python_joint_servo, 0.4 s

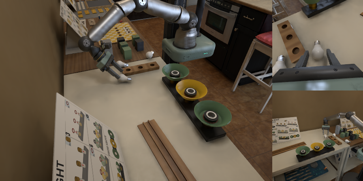R joints 87 60 21 60 13 93 45, 271 -525 872, 34 61 -72, 88 -48 1, 55. Torso joints 453. Base. Camera 1055 -657 1424, -73 21 -65, 30 95 -3
arm.servo_j([1.517, 1.049, 0.371, 1.045, 0.227, 1.625, 0.784])
arm.gripper.move(0.055)
torso.move(0.453)
base.move(0.000, 0.000, 0.000)

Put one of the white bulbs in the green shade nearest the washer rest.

arm.servo_j([1.522, 1.068, 0.389, 1.111, 0.210, 1.542, 0.775])
